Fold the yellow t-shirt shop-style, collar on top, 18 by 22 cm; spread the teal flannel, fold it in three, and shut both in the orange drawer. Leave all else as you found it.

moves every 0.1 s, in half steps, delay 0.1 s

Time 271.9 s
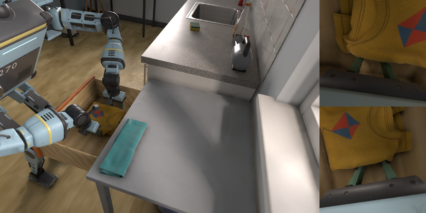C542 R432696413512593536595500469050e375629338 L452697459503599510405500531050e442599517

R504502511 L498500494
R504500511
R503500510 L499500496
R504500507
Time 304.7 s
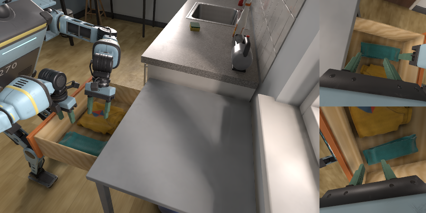C542 R409663403501600502595499469048e377606331 L445649398488590458404501529064e440609497

hold
L500500500
hold
hold
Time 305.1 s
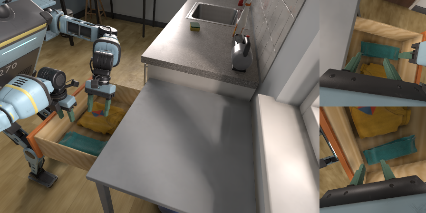C542 R409662403501600502595499469045e377606331 L445648399488590459404501529064e440609498

hold
R498492507503500501497 L503482516501500497500
R494482513504500501500 L502466533
R492478520506500500500 L504458543501502497500e508470537
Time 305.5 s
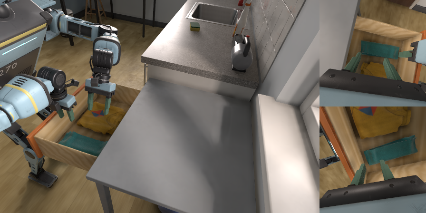C542 R409661404501600504595500469042e377606331 L445645401489591459404502529064e441608499

R487478523506500500497 L502462544501502497500
R484480528507500502500 L504462545501502497500
R482482529509500501500 L503466547501500497500
R481484532508500499500 L505466549503500497500
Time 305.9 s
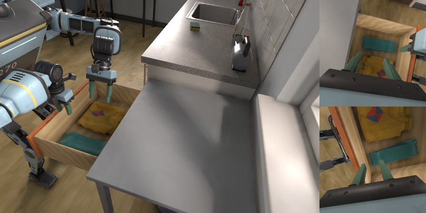C542 R406657409500600508595502469039e378605332 L446637411490591460405503531064e442603507

R478486535506500500496 L505468549
R478490535507500502500 L505472549501502497500
R479492532509500501500 L505476547501502497500
R480496530508500499500 L505478547503502497500
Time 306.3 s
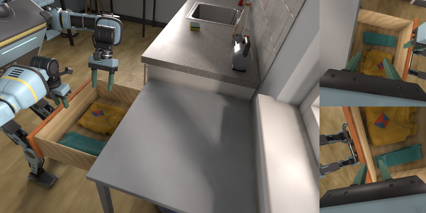C542 R402654416500599514595504469035e380605334 L447631421492592461405505531064e442599516

R482498529506500500500e509500510 L505480547503500497500
R483502526504502501500e510502511 L505482547
R483504526504502501500e509504510 L505484547504500499500
R483506526506500500500 L505484547503500497500
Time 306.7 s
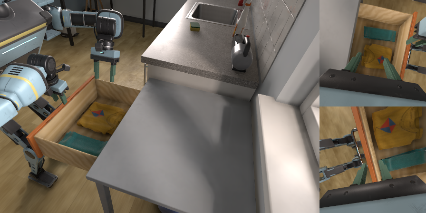C542 R397654422500598518595506468035e382606336 L448627431494592462405507531064e441597525

R483506525 L505484547503500497500
R483508525504500501500 L507484546503500497500
R485510524506500500497 L507488546
R484512522 L507490546501500497500
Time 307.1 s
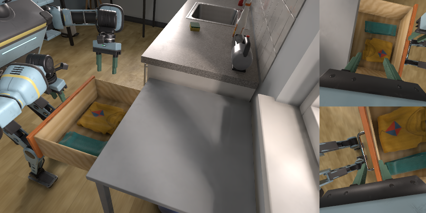C542 R394655427500598522595507469035e384608339 L449623441496593464405508531064e440595533

R484512522504500499500 L504490545503500497500
R486512521504500499500 L505490542
R486514521504500501500 L505492542504500499500
R487516519504500501500 L507494542
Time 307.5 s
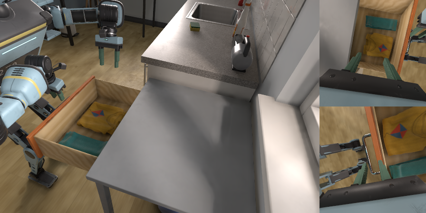C542 R391658432501597525595507469032e385611341 L450621451498594466406509531064e437595541

R487516519504500501500 L507494540501500497500
R487516517504500499500 L504496537501500497500
R489516516504500499500 L502498533e487490525
R495510510 L503498522502500499500e491492518
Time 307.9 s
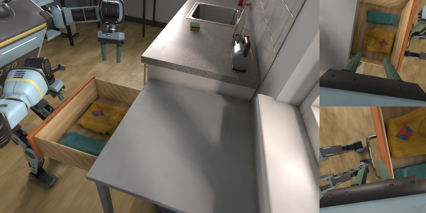C542 R388661436501596528595508469032e386615343 L451620459499594467406510532064e434594547

L502498508
hold
hold
R498508501
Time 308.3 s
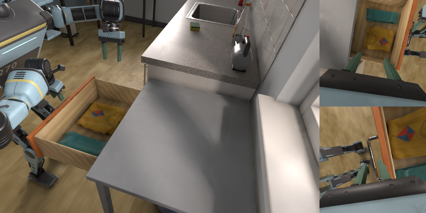C542 R388662437501596529595508469032e386616344 L452620461500595468406510532064e433594550

R496514501499500496500
R496520501
R496520501498500494500
R498522501498500494500
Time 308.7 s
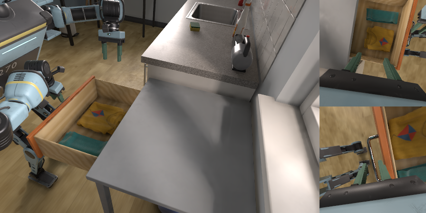C542 R387666437503596528595506469032e386618344 L452620461500595468406510532064e433594550

R497524503498500494500
R499526503498500494500
R499526503498500494500
R499526503499500496500e501510508
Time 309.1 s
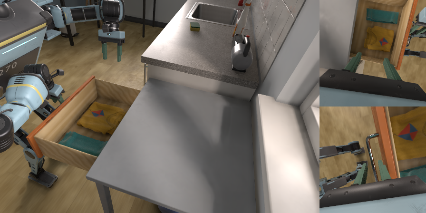C542 R386671437507596527595502469032e385621346 L452620461500595468406510532064e433594550

R499526503499500496500
R501524502498500494500
R499522504
R501520504499500496500
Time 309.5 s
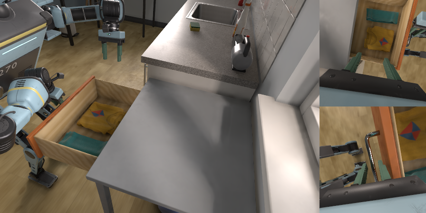C542 R386676438510596526595498469032e385624347 L452620461500595468406510532064e433594550

R501518502
R500510500499500498500
hold
hold
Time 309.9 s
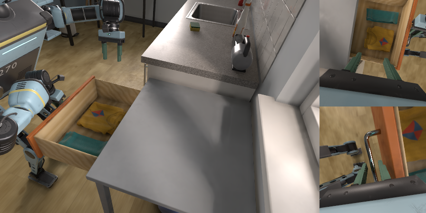C542 R386679438512596525595496469032e385626348 L452620461500595468406510532064e433594550

R500500500500500500494
hold
R500500500500500500494
R500500500500500500494
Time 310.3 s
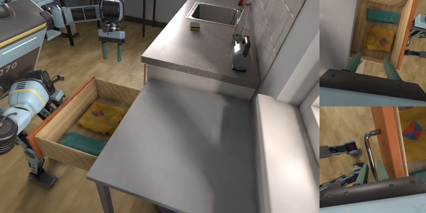C542 R386679438512596525595496469022e385626348 L452620461500595468406510532064e433594550

R500500500500500500494
hold
R500500500500500500494
hold
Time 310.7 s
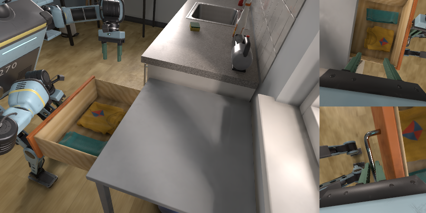C542 R387679438512596525595496469012e385626348 L452620461500595468406510532064e433594550

R498500501500500500496
hold
hold
hold
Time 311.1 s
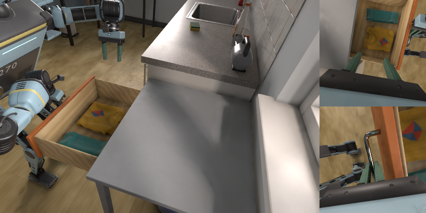C542 R387679438512596525595496470012e385626348 L452620461500595468406510532064e433594550

R503500501
R508500499499504498500
R514500498498504494500
R520500496498504492500
R523500493497504490500
R525500492497504490500
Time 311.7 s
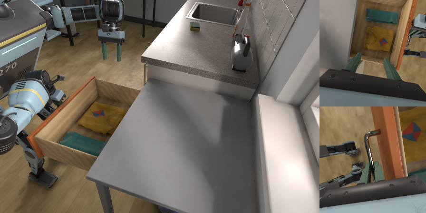C542 R387679438513596525595495470012e385626348 L451620461500595468406511532064e433594550

R527500491497504490500
R529500491497504490500
R530500490496504489500
R534500489496504489500
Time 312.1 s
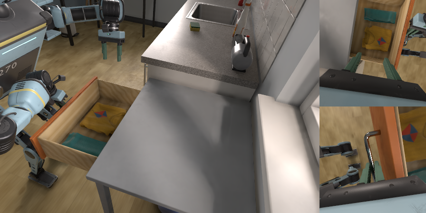C542 R391679437519595524595489470012e385625347 L452620461500595468406511532064e433594550

R534500489496504489500
R536500488496504489500e503488497
R536500488496504489500
R538500488496504489500
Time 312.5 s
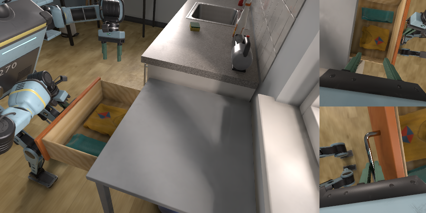C542 R397679435525594522594482471012e385623346 L452620461500595468406511532064e433594550

R538500488496504489500
R540500487496504489500
R542500486496504489500
R544500486498502488500
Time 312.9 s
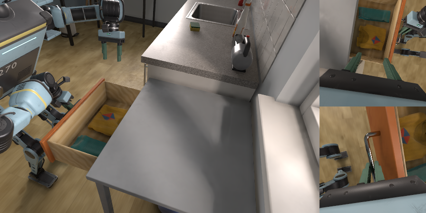C542 R403679433531593521592475471012e385622345 L452620461500595468406511532064e433594550

R544500486498502488500
R544500486496504489500
R544500486497504490500e503490497
R546500485499504490500e501488497
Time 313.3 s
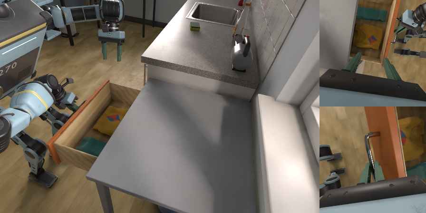C542 R410679431537591520591469472012e384621344 L452620461500595468406511532064e433594550

R546500485499502490500
R546500485497502490500
R546500485497504490500
R546500485496504489500
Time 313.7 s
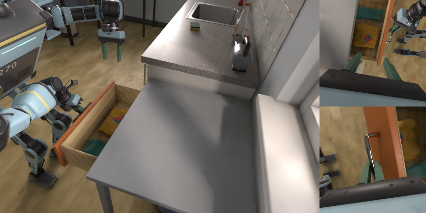C542 R418679429542589519589464472012e384619343 L452620461500595468406511532064e433594550

R546498485498502488500
R546498485499502490500
R546498485499502490500
R548498484499502490500
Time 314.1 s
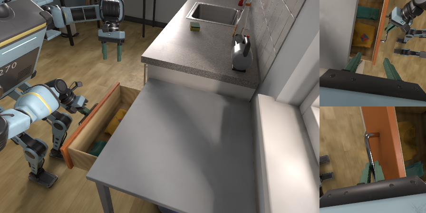C542 R426679426547586518587458473012e384618342 L452620461500595468406510532064e433594550

R548498484499502490500
R548498484497502490500e504492501
R546498485497502490500e505492503
R544498486499502490500e503496501
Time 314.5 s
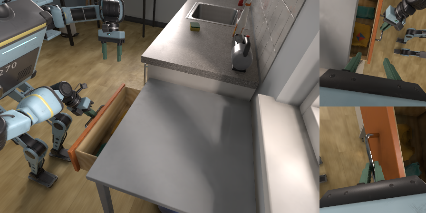C542 R435678424552584518584453474012e384617342 L452620461500595468406511532064e433594550

R544498486499502490500
R544498486499502492500
R544498486498502492500
R542498486498502492500
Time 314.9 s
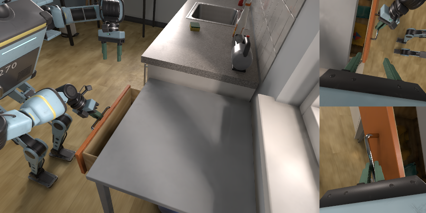C542 R442678421556581518582449474012e384616342 L452620461500595468406511532064e433594550

R542498486499502490500
R542498486
R540498487498502492500
R538498488498502492500
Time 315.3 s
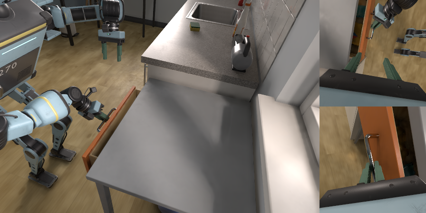C542 R450678419559579517580446475012e385617342 L452620461500595468406511532064e433594550

R536498488498502492500
R536498488498502494500e506494506
R534498489498502494500e506494506
R534496487498502492500e507498508
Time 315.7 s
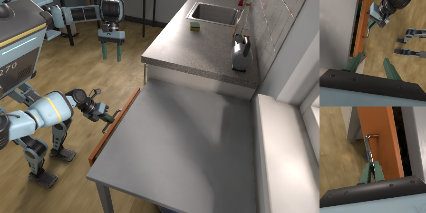C542 R456678417562577516578443475012e386616343 L452620461500595468406511532064e433594550

R532496488
R530496488498502494500
R530496488
R529496491
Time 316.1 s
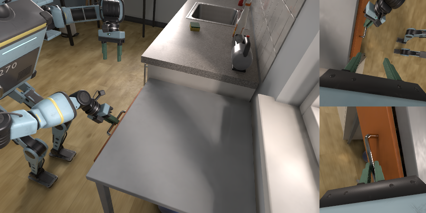C542 R462678415564576515577440476012e387616345 L452620461500595468406510532064e433594550

R527496491501502496500
R523496493
R520496491
R520496491
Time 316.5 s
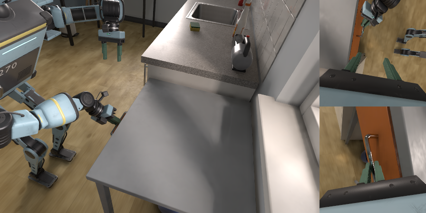C542 R466678414564575515576440476012e387616345 L452620461500595468406511532064e433594550

R518496492
R516496493
hold
hold
